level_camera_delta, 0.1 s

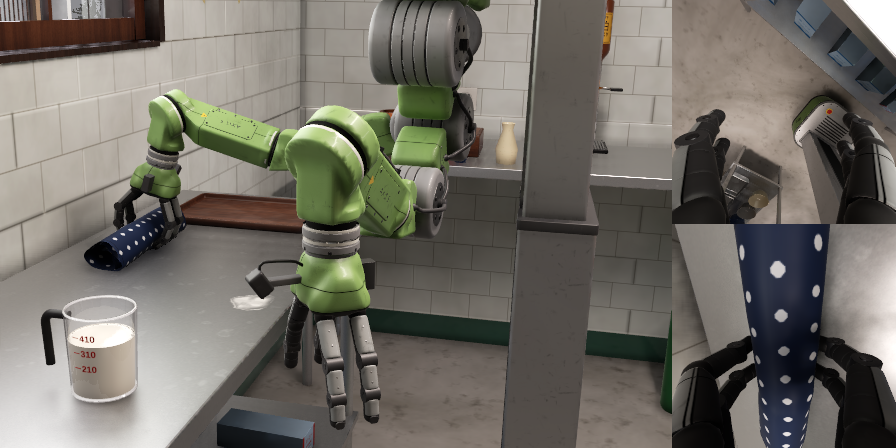R -374 456 1605, -27 96 6, 94 28 -22, 57, tips 18 -37 146, 18 36 147, -18 36 147, -18 -37 146. L -1 400 834, 0 100 0, -36 0 93, 126, tips 18 74 147, 18 -74 147, -18 -74 147, -18 74 147. Base. Camera 484, 0 26 97, 100 -2 0

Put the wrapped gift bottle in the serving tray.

R505486499500500500485t500516497i500479495m500478495r500523495 L500500500 B500500500
